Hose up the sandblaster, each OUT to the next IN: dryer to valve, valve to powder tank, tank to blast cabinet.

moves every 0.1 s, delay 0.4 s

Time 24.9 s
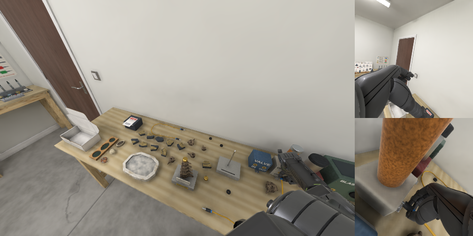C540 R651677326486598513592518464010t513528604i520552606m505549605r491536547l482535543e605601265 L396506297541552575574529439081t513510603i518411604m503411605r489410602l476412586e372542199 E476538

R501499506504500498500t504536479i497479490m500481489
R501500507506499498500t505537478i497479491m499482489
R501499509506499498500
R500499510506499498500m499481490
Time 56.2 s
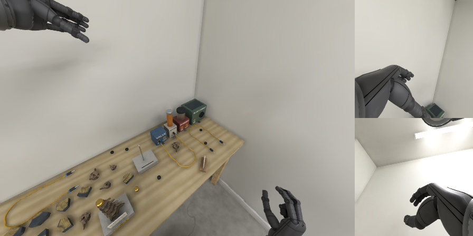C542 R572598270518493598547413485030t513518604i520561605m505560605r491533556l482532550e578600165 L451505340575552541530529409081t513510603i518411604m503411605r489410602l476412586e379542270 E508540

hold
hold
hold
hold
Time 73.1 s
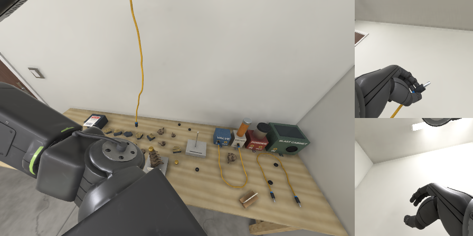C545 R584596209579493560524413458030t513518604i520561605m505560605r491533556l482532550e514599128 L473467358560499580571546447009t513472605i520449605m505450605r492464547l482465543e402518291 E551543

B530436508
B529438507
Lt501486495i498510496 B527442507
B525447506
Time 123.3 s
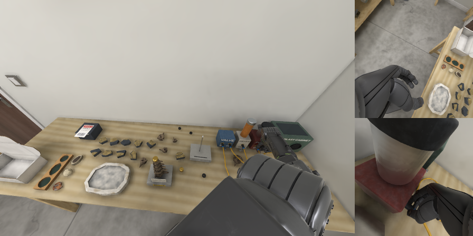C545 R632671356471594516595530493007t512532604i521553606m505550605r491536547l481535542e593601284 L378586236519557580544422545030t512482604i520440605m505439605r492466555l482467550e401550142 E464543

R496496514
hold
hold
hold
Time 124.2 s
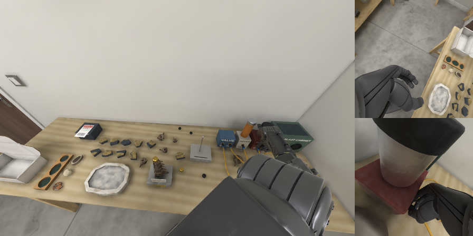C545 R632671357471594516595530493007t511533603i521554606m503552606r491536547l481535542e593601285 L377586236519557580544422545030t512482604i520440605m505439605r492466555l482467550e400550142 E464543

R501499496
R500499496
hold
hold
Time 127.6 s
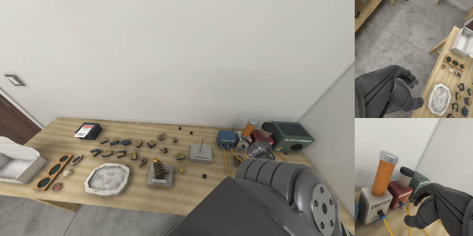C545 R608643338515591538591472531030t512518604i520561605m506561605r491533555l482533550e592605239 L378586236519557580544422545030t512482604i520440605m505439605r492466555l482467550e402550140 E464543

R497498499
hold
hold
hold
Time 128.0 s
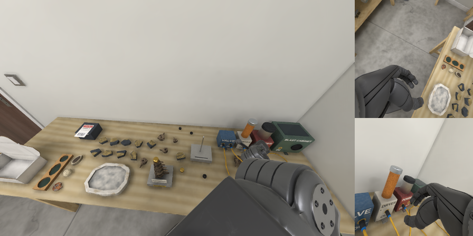C545 R598636334516588544586466538030t512518604i520561605m506561605r491533555l482533550e585607231 L378586236519557580544422545030t512482604i520440605m505439605r492466555l482467550e402550140 E464543

hold
R501501500
hold
hold
R501501501
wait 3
B500499499
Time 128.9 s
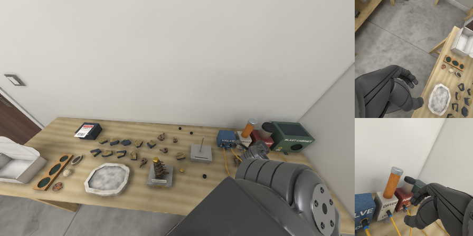C545 R597636334515588545586465538030t512518604i520561605m506561605r491533555l482533550e585607230 L378586236519557580544422545030t512482604i520440605m505439605r492466555l482467550e402550140 E464543

B497494491
B493485475
B487475458
B482466444
B479461436
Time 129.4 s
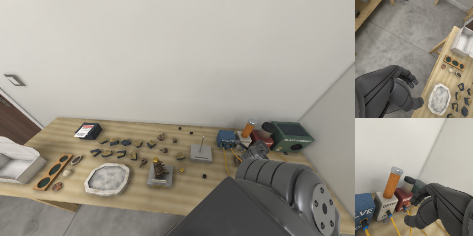C545 R598636334515588545586465538030t512518604i520561605m506561605r491533555l482533550e585607230 L378586236519557580544422545030t512482604i520440605m505439605r492466555l482467550e402550140 E464543

B478459432
B479461434
B482465442
B486473454
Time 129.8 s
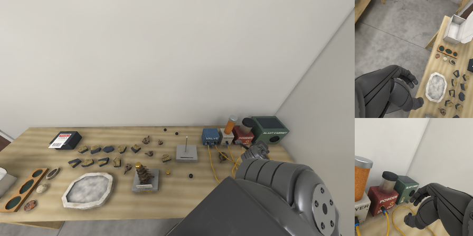C545 R599636334516588545586465538030t512518604i520561605m506561605r491533555l482533550e584607232 L379586236519557580544422545030t512482604i520440605m505439605r492466555l482467550e403550137 E464543

B491483470
hold
hold
hold
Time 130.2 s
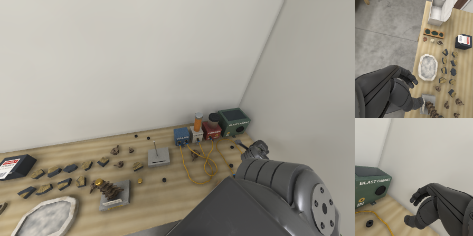C545 R597636334515588545586466538030t512518604i520561605m506561605r491533555l482533550e581607231 L378585236519557580544422545030t512482604i520440605m505439605r492466555l482467550e400550137 E464543

hold
hold
hold
hold
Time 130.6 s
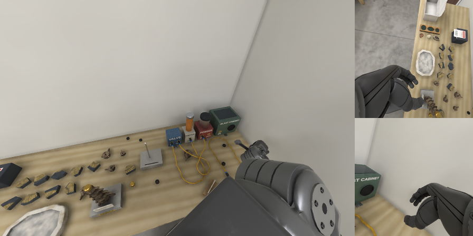C545 R597636334515588545586466538030t512518604i520561605m506561605r491533555l482533550e584607230 L378586235519557580544422545030t512482604i520440605m505439605r492466555l482467550e402550140 E464543

hold
hold
hold
R499499503496497501500
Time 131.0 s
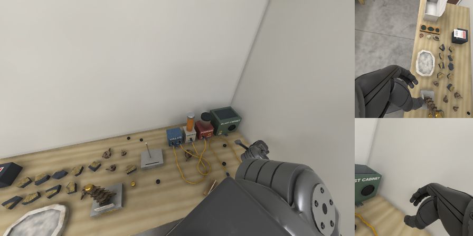C545 R597636334515588545586466538030t512518604i520561605m506561605r491533555l482533550e585607230 L378586236519557580544422545030t512482604i520440605m505439605r492466555l482467550e402550140 E464543

R499499507492494501500e508497510
R497503510486490502500e512497517
R494509513481486502500e519493523
R491515513477482503500
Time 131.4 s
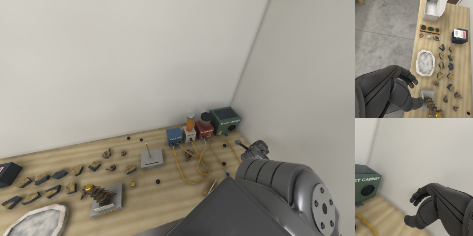C545 R598636334515588545586466538030t512518604i520561605m506561605r491533555l482533550e585607230 L378586236519557580544422545030t512482604i520440605m505439605r492466555l482467550e402550140 E464543

R489517512475480503500
R488519510474478503500
R487519508474477503500
R485519507475476504500
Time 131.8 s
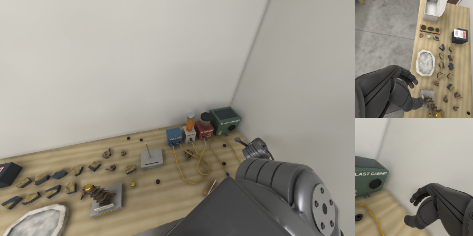C545 R596637336509594533581474552030t512518604i520561605m506561605r491533555l482533550e588606234 L378586236519557580544422545030t512482604i520440605m505439605r492466555l482467550e402550140 E464543

R484518505476476504500
R483518503477475505500
R482518502478474505500e517477533
R482517500480472506500
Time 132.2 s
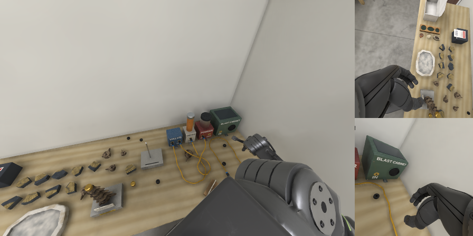C545 R592644339502600507567494574030t512518604i520561605m506561605r491533555l482533550e597600244 L378586236519557580544422545030t512482604i520440605m505439605r492466555l482467550e402550140 E464543

R482516499482471507500
R483515498484470507500
R483515497487470507500
R484513496489470508500e500497516
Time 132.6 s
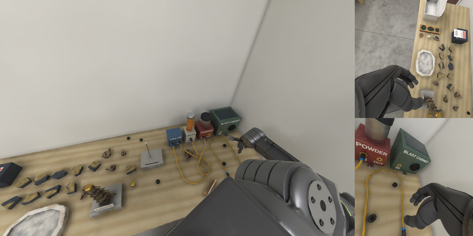C545 R586650339498598482544517588030t512518604i520561605m506561605r491533555l482533550e604593255 L378586236519557580544422545030t512482604i520440605m505439605r492466555l482467550e402550140 E464543

R484513495491469508500e498502512
R485511494493469508500e498502509
R486510493495468508500e499500508
R487508493497468508500e497506503
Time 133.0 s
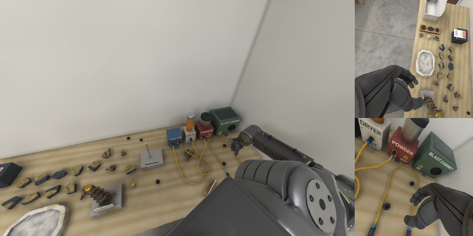C545 R581655338500594465512535593030t512518604i520561605m506561605r491533555l482533550e607588263 L378586236519557580544422545030t512482604i520440605m505439605r492466555l482467550e402550140 E464543

R488508492499468508500e496508500
R489508490500468508500e497507499
R490506490501468507500
R492505489501468507500
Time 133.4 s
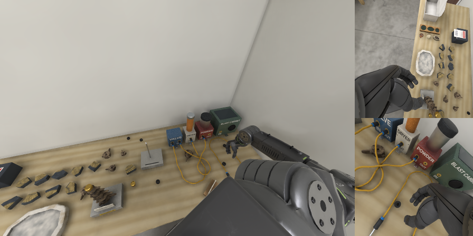C545 R576658336506591458478542588030t512518604i520561605m506561605r491533555l482533550e606588267 L378586236519557580544422545030t512482604i520440605m505439605r492466555l482467550e402550140 E464543

R494505489502469507500
R495504489502469507500
R496503489502469507500
R497502489502469507500
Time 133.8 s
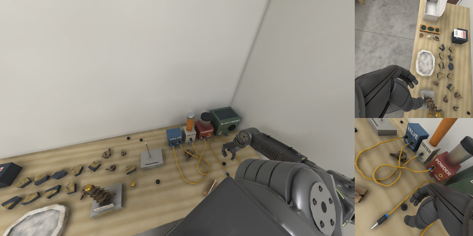C545 R573660333512591461446539575030t512518604i520561605m506561605r491533555l482533550e605590267 L378586236519557580544422545030t512482604i520440605m505439605r492466555l482467550e402550140 E464543

R498501488502468508500
R499500488502468509500
R500499488502468509500
R500498488502469510500e502495505
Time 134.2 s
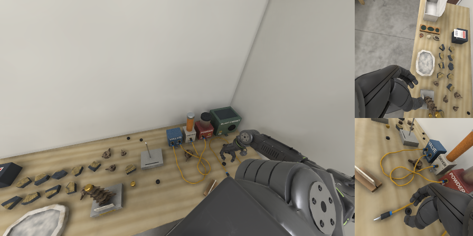C545 R571662330518593468422533553030t512518604i520561605m506561605r491533555l482533550e606589268 L378586236519557580544422545030t512482604i520440605m505439605r492466555l482467550e402550140 E464543

R501498488502469511500e502493506
R500498489502470512500e501495506
R501499489502472512500e500498506
R500501491502475512500e500497508
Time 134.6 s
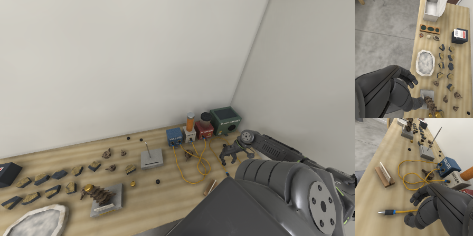C545 R571662326518596477406524523030t512518604i520561605m506561605r491533555l482533550e606588268 L378586236519557580544422545030t512482604i520440605m505439605r492466555l482467550e402550140 E464543

R500504492502478512500e501495510
R500510494502482510500e499497512
R500514495502487508500e499498512
R500512497501492505500e498499509
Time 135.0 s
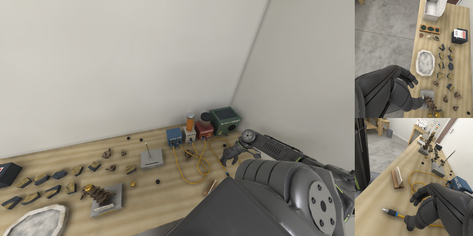C545 R571662323513598484401511493030t512518604i520561605m506561605r491533555l482533550e606587270 L378586236519557580544422545030t512482604i520440605m505439605r492466555l482467550e402550140 E464543

hold
hold
hold
hold
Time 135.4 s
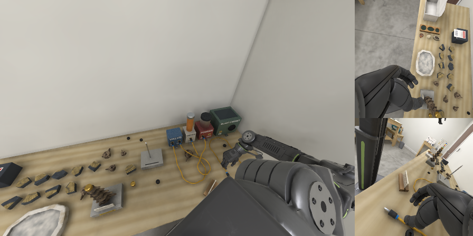C545 R571665321505599488403501474030t512518604i520561605m506561605r491533555l482533550e606586273 L378586236519557580544422545030t512482604i520440605m505439605r492466555l482467550e402550140 E464543

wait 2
R502511496500501500500
R504522493
R506531491500502500500
R506532491500502500500
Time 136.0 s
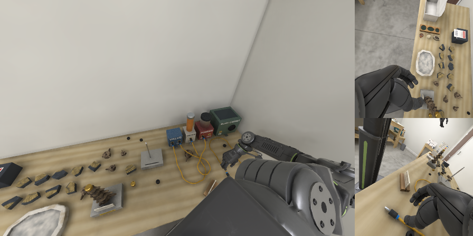C545 R571666321503599488404500472030t512518604i520561605m506561605r491533555l482533550e606586275 L378586236519557580544422545030t512482604i520440605m505439605r492466555l482467550e402550140 E464543

R505529493
R503525494
R501518497501501499500
R500512498
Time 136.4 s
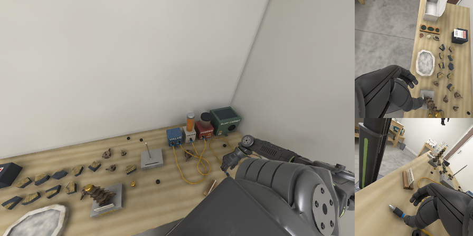C545 R572673319503599488404500473030t512518604i520561605m506561605r491533555l482533550e605589274 L378586236519557580544422545030t512482604i520440605m505439605r492466555l482467550e402550140 E464543

R500507499
hold
hold
hold
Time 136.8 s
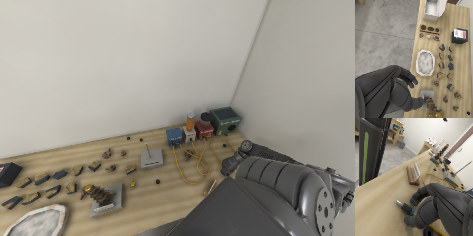C545 R573680318503599488403500474030t512518604i520561605m506561605r491533555l482533550e602593274 L378586236519557580544422545030t512482604i520440605m505439605r492466555l482467550e402550140 E464543

Rt500502500i500498500m500498500
Rt500504500i500496500m500496500
Rt500504500i500496500
Rt500504500i500496500m500496500
Rt500504500i500496500m500496501
Ri500496500m500496501
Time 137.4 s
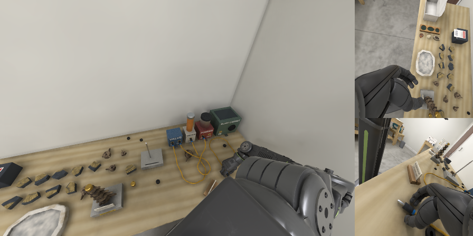C545 R573681318504599489403501475028t512519604i520560605m506560605r491533555l482533550e602594274 L378586236519557580544422545030t512482604i520440605m505439605r492466555l482467550e402550140 E464543

Rt500503500i500495500m500496500
Rt500504500i500495500m500495500
Ri500495500m500495500
Rt500499500i501500500
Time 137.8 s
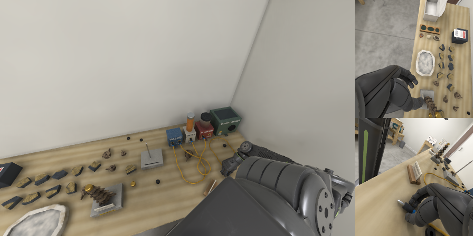C545 R573681318504599489403501475018t513524604i520555605m506555605r491533555l482533550e602594274 L378586236519557580544422545030t512482604i520440605m505439605r492466555l482467550e402550140 E464543

Ri500501500m499495500
Rt500504499i500497499m499499500
Rt501512497i499494498m499498499r500501499l501500499
Rt502517495i499491498m500496498r500500497l501500498
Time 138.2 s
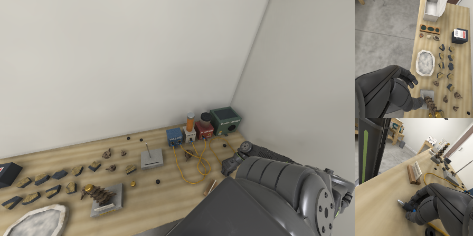C545 R573681318504599489403501475012t513526605i520551606m506551605r491533555l482533550e602594274 L378586236519557580544422545030t512482604i520440605m505439605r492466555l482467550e402550140 E464543

R501499501t502516495i498492498
R500491502499502501500i498492497m500494497r500500498l501500498
R499480504499505501500i498491496r500500498l500500498
R495465508499510501500i499491497r500500498e513480495
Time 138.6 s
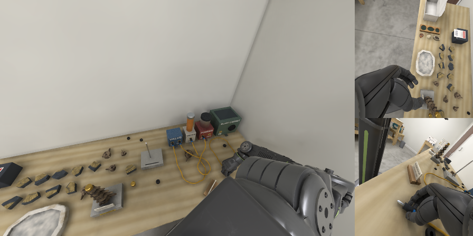C545 R573681318504599489403501475010t512527604i520550605m505549605r491534555l482533549e602594274 L378586236519557580544422545030t512482604i520440605m505439605r492466555l482467550e402550140 E464543

R493454512498516501500r500500498l500500498
R491446516498521501500
R490442520498526501500r500500498l500501498
R492441522498529501500e508489479
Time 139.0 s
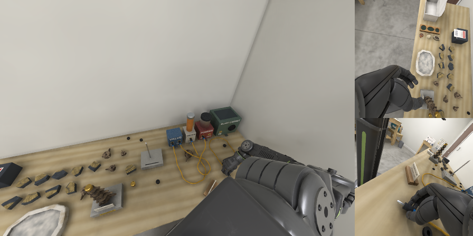C545 R573678318503599488403500478009t512528604i520550605m505549605r491534552l482533547e602593273 L378586236519557580544422545030t512482604i520440605m505439605r492466555l482467550e402550139 E464543

R495442523498531501500e505495477
R498444524498532502500r500501499l500501499e500504475
R501446524499533502500e499505477
R504448525501533503500e498507479
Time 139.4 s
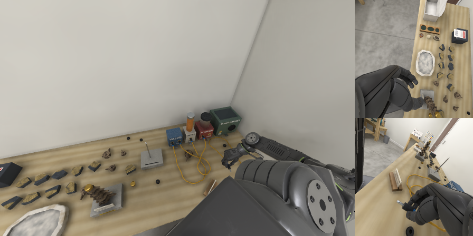C545 R570661324499599486400499500009t512528604i521550606m505549605r492533550l482533545e607586270 L378586236519557580544422545030t512482604i520440605m505439605r492466555l482467550e402550140 E464543

R506451527502534503500e495511482
R509454529503534504500r500501499l500501499e495512485
R510458532504534505500e492516490
R513464534505534506500e490519495
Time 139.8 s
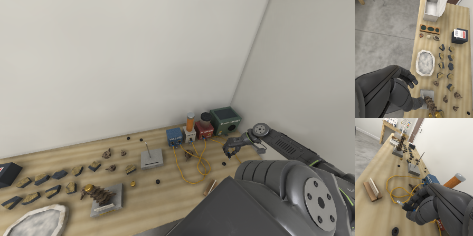C545 R569644331493599486406498533009t512528604i521549606m505549605r492534548l482535544e608585263 L378586236519557580544422545030t512482604i520440605m505439605r492466555l482467550e402550140 E464543

R516469536505534506500
R519476536504534506500r500501499
R523483536503534505500
R527492534500534504500
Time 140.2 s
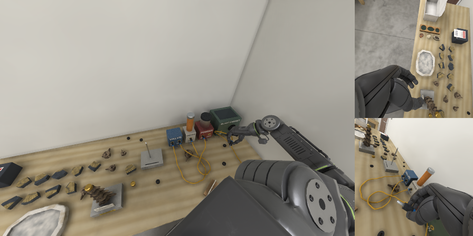C545 R571630341485599493424493565009t512528604i521549606m505549605r492535548l481536543e607588258 L378586236519557580544422545030t512482604i520440605m505439605r492466555l482467550e402550140 E464543

R529500530496534504500
R531509525492533503500
R531515519489532501500
R531521513487531500500
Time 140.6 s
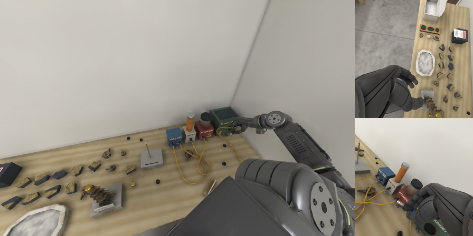C545 R577623352478598503453487587009t512528604i521549606m505549605r492536547l481536543e604592258 L378586236519557580544422545030t512482604i520440605m505439605r492466555l482467550e402550140 E464543

R529525508486531500500
R527528505485531500500
R523531502485531499500t503514495i498491496
R520532499485531499500
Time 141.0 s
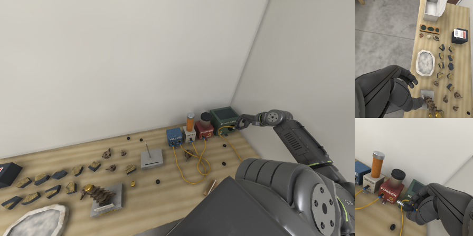C545 R586625360476597503486494599009t512528604i521549606m505549605r492536547l481536543e605592262 L378586236519557580544422545030t512482604i520440605m505439605r492466555l482467550e402550140 E464543

R516533498486531499500
R512533497487532499500
R507534496488532499500e497501513
R502534496490533499500e496503513
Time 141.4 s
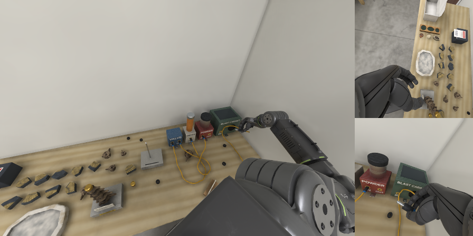C545 R594634361475597495519510598009t512528604i521549605m505549605r492536547l481536543e605591266 L378586236519557580544422545030t512482604i520440605m505439605r492466555l482467550e402550140 E464543

R498535497492533499500e494506513
R494535498494533499500e492509514
R491534500496533498500e492507517
R487532502498532497500e492505520
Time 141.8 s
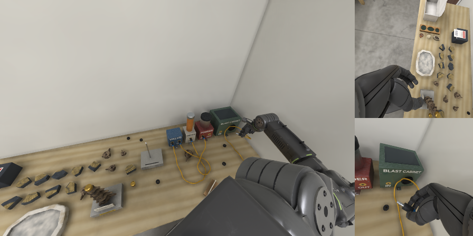C545 R598645360473596490551523583009t512527604i520549605m505549605r492536547l481536543e603593269 L378586236519557580544422545030t512482604i520440605m505439605r492466555l482467550e402550140 E464543

R485530504499530497500e493501523
R483527506501527497500e492500525
R483523508502523496500e491500526
R485520510503518496500e489503523
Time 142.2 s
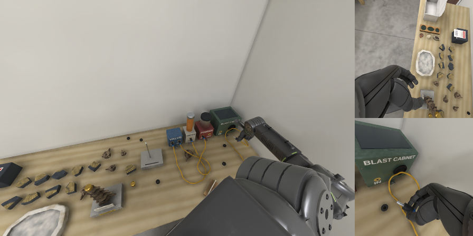C545 R596655360471595493576527558009t512527604i520549605m505549605r492536547l481536543e601595274 L378586236519557580544422545030t512482604i520440605m505439605r492466555l482467550e402550140 E464543

R487516511502513497500
R491510509502508499500t504515495m500495498
hold
hold
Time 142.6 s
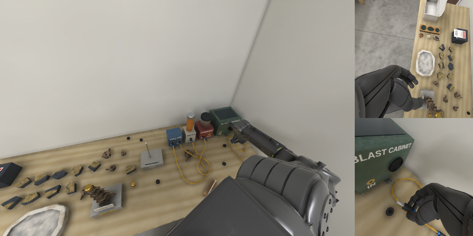C545 R591664362474597502591524534009t512527604i520549605m505549605r492536547l481536543e599595281 L378586236519557580544422545030t512482604i520440605m505439605r492466555l482467550e402550140 E464543

R500500500
hold
hold
hold
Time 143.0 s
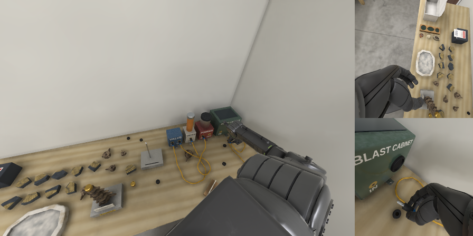C545 R588668365476597506594522526009t512527604i521549605m506549605r492536547l481536543e596597286 L378586236519557580544422545030t512482604i520440605m505439605r492466555l482467550e402550139 E464543

hold
hold
R500499498
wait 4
R498502506499501499500e497497511
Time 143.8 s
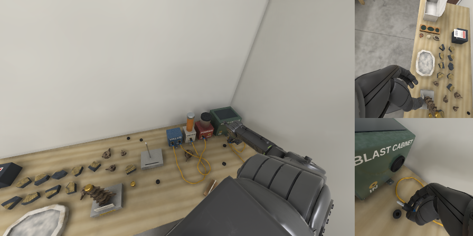C545 R588668365476597506594522526009t512527604i521549605m506549605r492536547l481536543e595597286 L378586236519557580544422545030t512482604i520440605m505439605r492466555l482467550e402550139 E464543

R496504513498503499500e493495521
R494506522497504499500e485499529
R493507527497505499500e477504532
R492507530497505499500
R492506529497505499500t505515495
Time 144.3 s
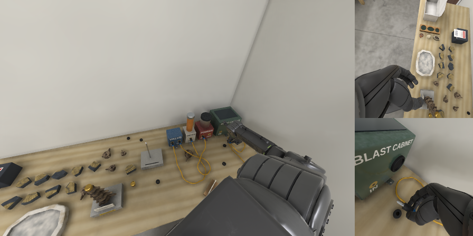C545 R588668366476597506594521526009t512527604i521549605m506549605r492536547l481536543e595597287 L378586236519557580544422545030t512482604i520440605m505439605r492466555l482467550e402550140 E464543

R493504524
R494502519499503500500
R496501514
R497500510
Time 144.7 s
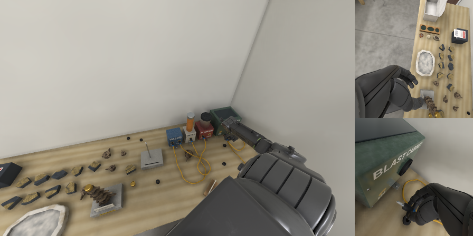C545 R586671374478597504596521520009t512527604i521549605m506549605r492536547l481536543e590598296 L378586236519557580544422545030t512482604i520440605m505439605r492466555l482467550e402550139 E464543

R498500508
R498499506
R499499505
R499499503
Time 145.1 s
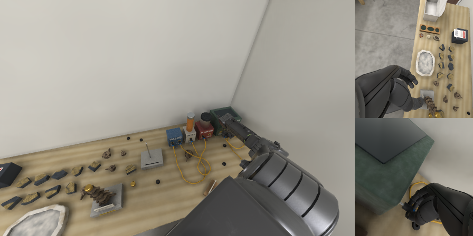C545 R584672380478597503596521517009t514527604i521549605m506549605r492536547l481536543e582600303 L378586236519557580544422545030t512482604i520440605m505439605r492466555l482467550e402550139 E464543

hold
hold
hold
hold
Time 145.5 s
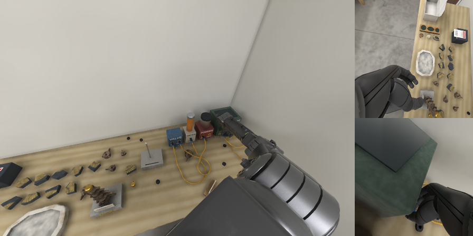C545 R583672383478597503596521516009t514527604i521549605m506549605r492536547l481536543e579600305 L378586236519557580544422545030t512482604i520440605m505439605r492466555l482467550e402550139 E464543

hold
Rt502515495i497491497
Rt504525490i497486495m499491496r500500501l501499501
R499500499t506536480i496480491m498485492
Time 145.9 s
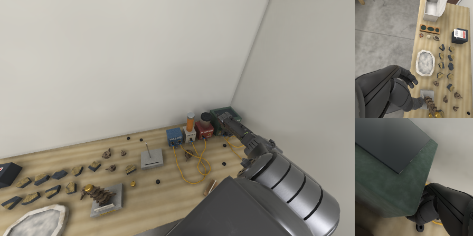C545 R583672383478597503596521517009t514527604i521549605m506549605r492536547l481536543e579600306 L378586236519557580544422545030t512482604i520440605m505439605r492466555l482467550e402550139 E464543

R498500500t506538478i496479490m498484491
R496500501i496478489
R496499503501500500500i496478489r500500499l500500499
R497499504502500500500t505533483i496480491m497486493
R497499505504500501500t506536480i497479490m498485492
